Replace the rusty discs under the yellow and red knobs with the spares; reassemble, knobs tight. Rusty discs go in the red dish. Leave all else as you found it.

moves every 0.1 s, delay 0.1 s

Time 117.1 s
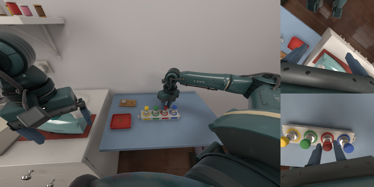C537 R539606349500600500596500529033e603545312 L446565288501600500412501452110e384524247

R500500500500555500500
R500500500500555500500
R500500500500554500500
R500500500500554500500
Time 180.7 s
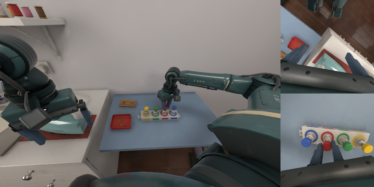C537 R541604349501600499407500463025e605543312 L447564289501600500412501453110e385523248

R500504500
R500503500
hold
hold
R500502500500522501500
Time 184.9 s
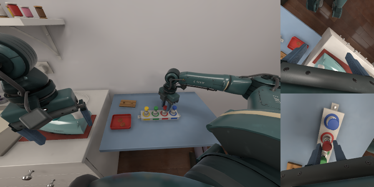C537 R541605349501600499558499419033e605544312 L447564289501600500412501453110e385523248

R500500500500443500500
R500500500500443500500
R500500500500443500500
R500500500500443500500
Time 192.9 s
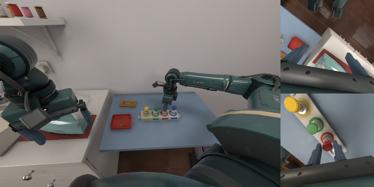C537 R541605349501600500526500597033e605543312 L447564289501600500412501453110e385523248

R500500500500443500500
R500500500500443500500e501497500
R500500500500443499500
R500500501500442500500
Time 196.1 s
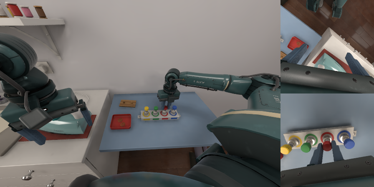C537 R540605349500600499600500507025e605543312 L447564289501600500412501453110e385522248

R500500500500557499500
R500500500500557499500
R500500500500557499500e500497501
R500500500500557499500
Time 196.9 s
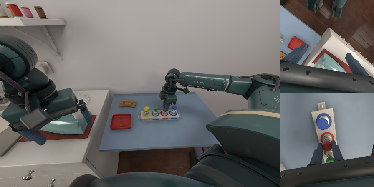C537 R541605349500600499500499400025e605544312 L447564289501600500412501453110e385523248

R500500500500513500500
hold
hold
R500500500500500500510
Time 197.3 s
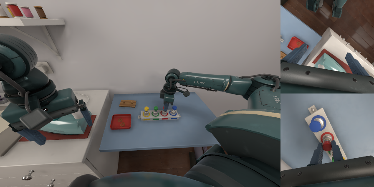C537 R541605349500600499479499402025e605544312 L447564289501600500412501453110e385523248

R500500500500500500507
hold
hold
R500500500500496500500
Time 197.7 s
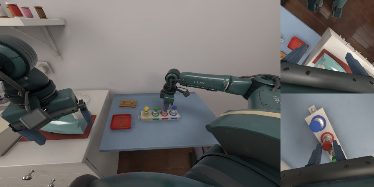C537 R541605349500600499479499402032e605544312 L447564289501600500412501453110e385523248

R500500500500477500500
R500500500500457500500
R500500500500445500500
R500500500500443499500
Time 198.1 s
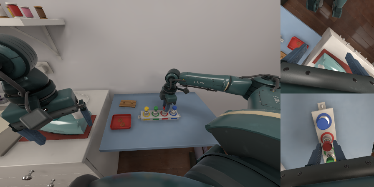C537 R541605349500600499520499402032e605544312 L447564289501600500412501453110e385523248

R500500500500443499500e500498501
R500500500500443500500
R500500500500443500500
R500500500500443500500
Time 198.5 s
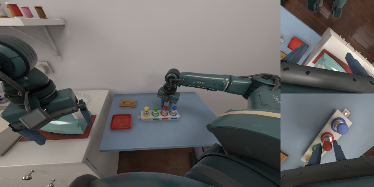C537 R541605349500600499585499448032e605543312 L447564289501600500412501453110e385523248

R500500500500442500500
R500500500499443500500
R500500500500443500500
R500500500500443500500e501497500
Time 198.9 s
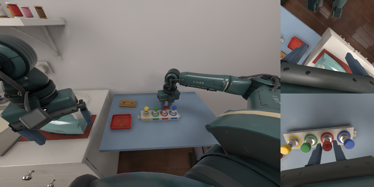C537 R541605349501600499596500527032e605544312 L447564289501600500412501453110e385523248

R500500500500443500500
R500500500500443500500
R500500500500443500500
R500500500500443500500
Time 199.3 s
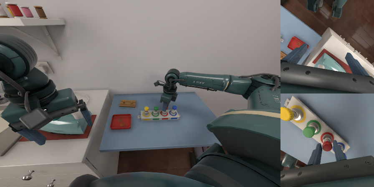C537 R541605349501600499545500589032e605543312 L447564289501600500412501453110e385523248

R500500500500442500500
R500500500500442500500
R500500500500443500500
R500500500500443500500e501497500
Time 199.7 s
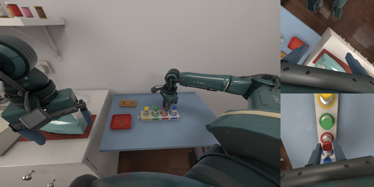C537 R541605349500600500465500594032e605544312 L447564289501600500412501453110e385523248

R500500500500443500500
R500499500500443500500
R500500500500443499500
R500500500500446499500
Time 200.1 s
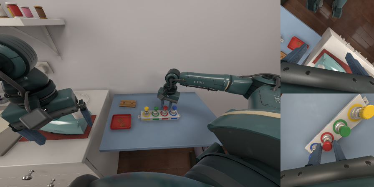C537 R541605349500600500408500538032e605543312 L447564289501600500412501453110e385523248

R500500500500465500500
hold
hold
R500500500500500500485
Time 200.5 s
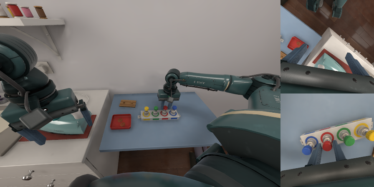C537 R541605349500600500400500498032e605543312 L447564289501600500412501453110e385523248

hold
hold
hold
R500500500500504500500
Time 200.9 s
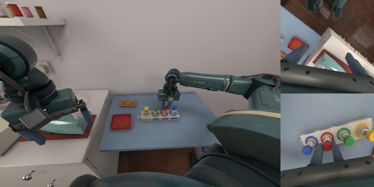C537 R541605349500600500400500498025e605543312 L447564289501600500412501453110e385523248

R500500500500523500492
R500500500500544500500
R500500500500555500500
R500500500500557500500e499496502
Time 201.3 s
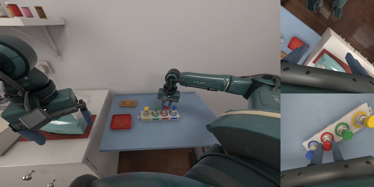C537 R541605349500600500408500539025e605544312 L447564289501600500412501453110e385523248

R500500500500557500500
R500500500500557500500
R500500500500557500500
R500500500500557500500
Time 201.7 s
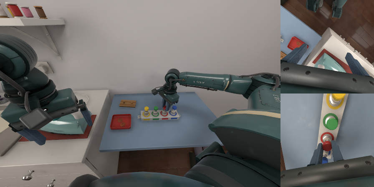C537 R541605349501600500465501594025e605543312 L447564289501600500412501453110e385523248

R500500500500557500500
R500500500500558500500
R500500500500558500500
R500500500501557500500
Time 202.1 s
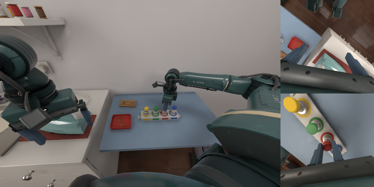C537 R541605349501600499546500589025e605543312 L447564289501600500412501453110e385523248

R500500500501557500500
R500500500501557500500
R500500500501557500500e501497500
R500500500501557500500
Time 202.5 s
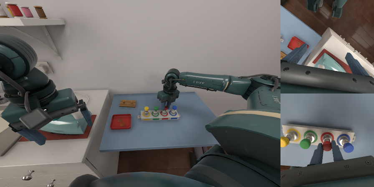C537 R541605349500600499596500527025e605544312 L447564289501600500412501453110e385523248

R500500500501558499500
R500500500500558499500
R500500500500557500500
R500501500500557499500
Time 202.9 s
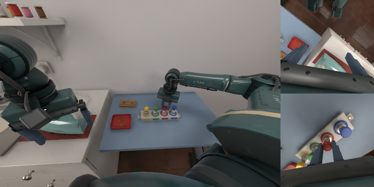C537 R540605349500600499585499448025e605543312 L447564289501600500412501453110e385523248

R500500500500557499500
R500500500500557500500
R500500500500557500500
R500500500500554499500e500498501
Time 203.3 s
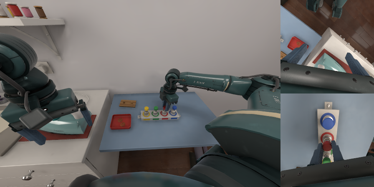C537 R541605349500600499520499402025e605544312 L447564289501600500412501453110e385523248

R500500500500535500500
hold
hold
hold
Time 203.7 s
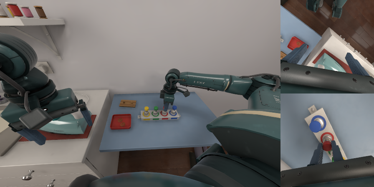C537 R541605349500600499479499402025e605543312 L447564289501600500412501453110e385523248

R500500500500500500510
R500500500500500500508
hold
hold
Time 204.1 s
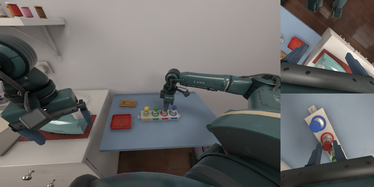C537 R541605349500600499479499402033e605543312 L447564289501600500412501453110e385523248

R500500500500488500500
R500500500500467500500
R500500500500451500500
R500500500500446500500
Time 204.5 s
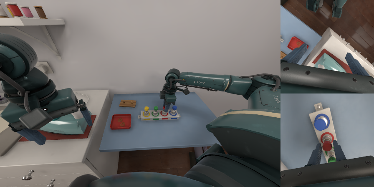C537 R541605349500600499509499400033e605544312 L447564289501600500412501453110e385523248

R500500500500445499500
R500501500500444499500
R500501500500444500500
R500500500500445500500e500495501
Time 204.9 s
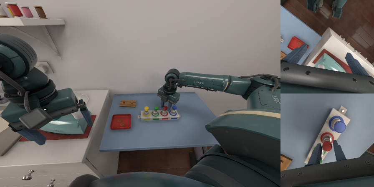C537 R541605349501600499578499437033e605544312 L447564289501600500412501453110e385523248

R500499500500445500500
R500499500500445500500
R500501500499445500500
R500500500500444500500
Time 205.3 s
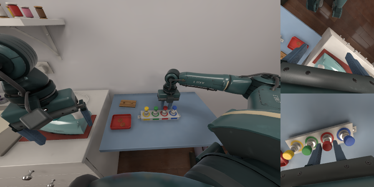C537 R541605349501600499599499511033e605543312 L447564289501600500412501453110e385523248

R500500500500444500500
R500500500500445500500
R500500500500445500500
R500500500500445500500
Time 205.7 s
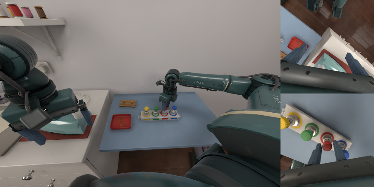C537 R541605349501600500561500579033e605543312 L447564289501600500412501453110e385523248

R500500500500445500500
R500500500499445500500
R500500500499444500500
R500500500500444500500e501497500
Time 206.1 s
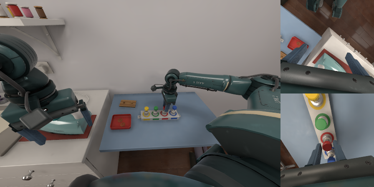C537 R541605349501600499486501599033e605544312 L447564289501600500412501453110e385523248

R500500500500445500500
R500500500500445500500
R500500500500445500500
R500500500500444500500
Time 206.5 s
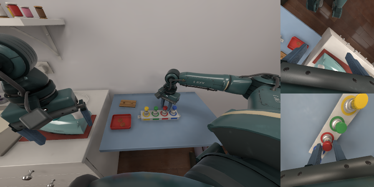C537 R541605349500600500419501559033e605543312 L447564289501600500412501453110e385523248

R500500500500444500500
R500500500500445500500
R500500500500457500500
R500500500500478500500
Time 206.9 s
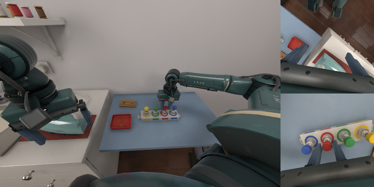C537 R541605349500600500401500485033e605543312 L447564289501600500412501453110e385523248

hold
hold
R500500500500500500485
hold
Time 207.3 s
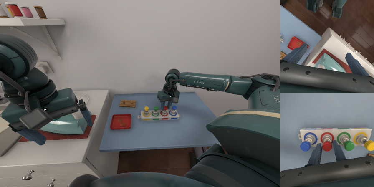C537 R541605349500600500403500474032e605544312 L447564289501600500412501453110e385523248

hold
hold
R500500500500512500500
R500500500500533500492
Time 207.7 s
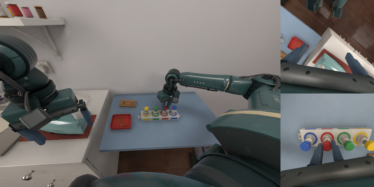C537 R541605349500600500403500475025e605544312 L447564289501600500412501453110e385523248

R500500500500549500500e500497501
R500500500500554500500
R500500500500555500500
R500500500500555500500
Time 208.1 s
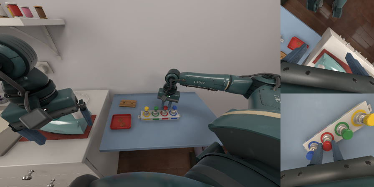C537 R541605349500600500409500542025e605543312 L447564289501600500412501453110e385523248

R500500500500555500500
R500500500500555500500
R500500500500555500500
R500500500500555500500
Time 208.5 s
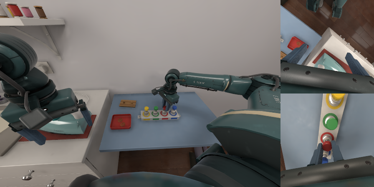C537 R541605349501600500466501594025e605543312 L447564289501600500412501453110e385523248

R500500500500555500500
R500500500500555500500e500497501
R500500500500555500500
R500500500500555500500
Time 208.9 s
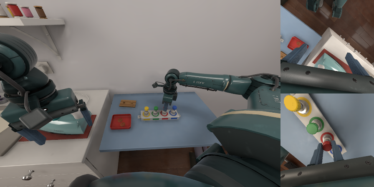C537 R541605349501600499543500590025e605543312 L447564289501600500412501453110e385523248

R500500500500555500500
R500500500500554500500
R500500500500555500500
R500500500500555500500
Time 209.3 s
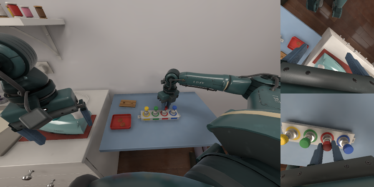C537 R541605349501600499594500534025e605543312 L447564289501600500412501453110e385522248

R500500500500555500500
R500500500500555500500
R500500500500555500500e501497500
R500500500500555500500
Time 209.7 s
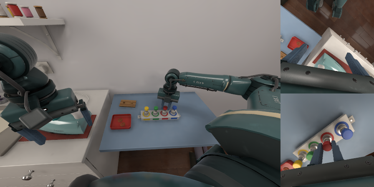C537 R541605349500600499590499456025e605544312 L447564289501600500412501453110e385522248

R500500500500551500500
R500500500500545500500
R500500500500538500500
R500500500500532500500
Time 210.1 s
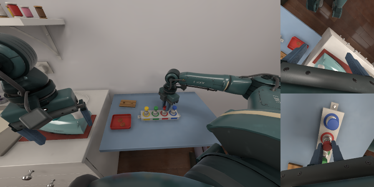C537 R541605349500600499541499409025e605543312 L447564289501600500412501453110e385523248

R500500500500526499500
R500500500500521499500
R500500500500515500500
hold
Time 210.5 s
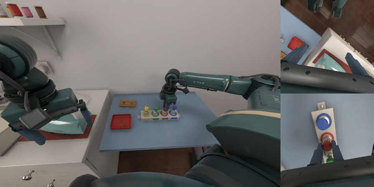C537 R541605349500600499507499400025e605544312 L447564289501600500412501453110e385523248

hold
hold
R500500500500509500500
R500500500500518500500
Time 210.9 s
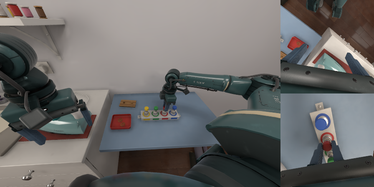C537 R541605349500600499503499400025e605544312 L447564289501600500412501453110e385523248

R500500500500520500500
R500500500500517500500
R500500500500511500500
hold
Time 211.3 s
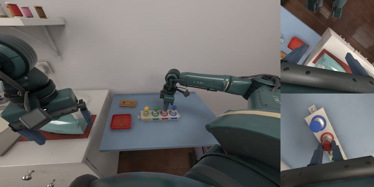C537 R541605349500600499479499402025e605544312 L447564289501600500412501453110e385523248

hold
R500500500500501499512
hold
hold
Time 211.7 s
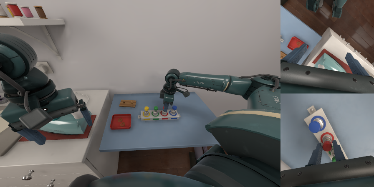C537 R541605349501600499477499403035e605544312 L447564289501600500412501453110e385523248

hold
R500499500
R500494500
R500486500500500500524
R500475500
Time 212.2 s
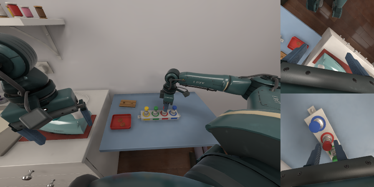C537 R541605349501600499476499403037e605544312 L447564289501600500412501453110e385523248

R500467500
R500463500
R500463500
R500471500e499492502
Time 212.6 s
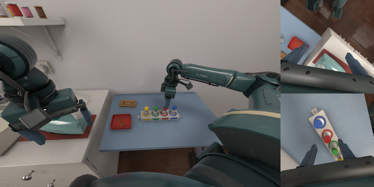C537 R541592349501600499476499403061e605542312 L447564289501600500412501453110e385523248

R500481500
R499491500
hold
R500500500
